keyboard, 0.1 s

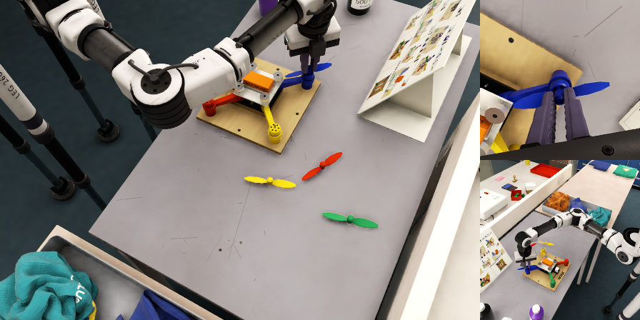R 106 812 698, 0 100 0, 97 0 25, 12. Base. Camera 896, -6 87 49, 100 7 0

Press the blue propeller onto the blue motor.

> f5 x12
